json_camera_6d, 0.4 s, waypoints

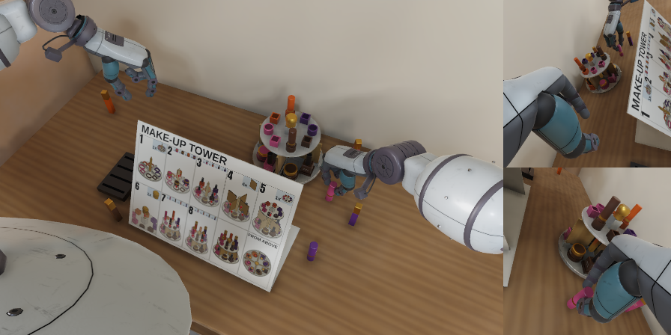R 217 45 1020, -3 57 82, -57 -69 45, 7, tips 22 37 153, 24 76 155, 9 55 92. L -276 -183 932, 2 60 80, -98 17 -11, 17, tips 22 -32 153, 23 -84 155, 9 -54 92. Base. Camera 923, -1 -60 -80
{"right": {"position": [0.217, 0.045, 1.020], "rotation": [-0.823, 0.455, -0.340, -0.568, -0.686, 0.454], "gripper": 0.007, "thumb": [0.022, 0.037, 0.153], "index": [0.024, 0.076, 0.155], "middle": [0.009, 0.055, 0.092]}, "left": {"position": [-0.276, -0.183, 0.932], "rotation": [0.203, 0.783, -0.588, -0.979, 0.172, -0.110], "gripper": 0.017, "thumb": [0.022, -0.032, 0.153], "index": [0.023, -0.084, 0.155], "middle": [0.009, -0.054, 0.092]}, "base": [0.000, 0.000, 0.000]}

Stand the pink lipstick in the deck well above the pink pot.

{"right": {"position": [0.217, 0.045, 1.021], "rotation": [-0.822, 0.455, -0.341, -0.568, -0.686, 0.455], "gripper": 0.000, "thumb": [0.022, 0.051, 0.150], "index": [0.026, 0.062, 0.151], "middle": [0.009, 0.054, 0.088]}, "left": {"position": [-0.276, -0.183, 0.932], "rotation": [0.203, 0.782, -0.589, -0.979, 0.172, -0.110], "gripper": 0.017, "thumb": [0.022, -0.032, 0.153], "index": [0.023, -0.084, 0.155], "middle": [0.009, -0.055, 0.092]}, "base": [0.000, 0.000, 0.000]}
